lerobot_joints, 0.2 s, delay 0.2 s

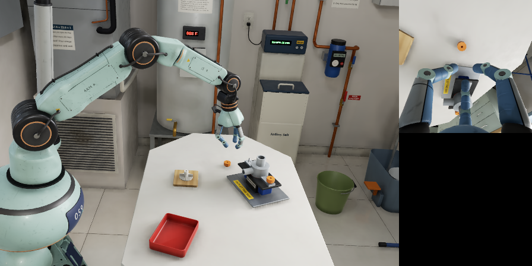R joints -28 46 69 -6 50 21, 588 307 119, 17 6 -98, 97 17 18, 34, tips 0 -25 147, 21 13 147, -22 12 147. Torso joints 302. Base. Camera 474 -980 807, -1 89 -45, 100 4 5
{"j1.pos": -27.9, "j2.pos": 45.7, "j3.pos": 69.2, "j4.pos": -5.6, "j5.pos": 49.7, "j6.pos": 20.8, "grip.pos": 24, "thumb_x.pos": 0.0, "thumb_y.pos": -24.8, "thumb_z.pos": 146.8, "index_x.pos": 21.1, "index_y.pos": 12.5, "index_z.pos": 146.6, "middle_x.pos": -21.6, "middle_y.pos": 12.4, "middle_z.pos": 146.6, "t1.pos": 302.4, "forward.pos": 0.0, "left.pos": 0.0, "turn_left.pos": 0.0}

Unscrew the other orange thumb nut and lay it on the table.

{"j1.pos": -23.1, "j2.pos": 36.1, "j3.pos": 83.6, "j4.pos": -7.2, "j5.pos": 30.4, "j6.pos": 62.7, "grip.pos": 23, "thumb_x.pos": 0.0, "thumb_y.pos": -24.8, "thumb_z.pos": 146.9, "index_x.pos": 21.1, "index_y.pos": 12.2, "index_z.pos": 146.5, "middle_x.pos": -22.2, "middle_y.pos": 12.6, "middle_z.pos": 146.5, "t1.pos": 302.4, "forward.pos": 0.1, "left.pos": 0.0, "turn_left.pos": 0.0}
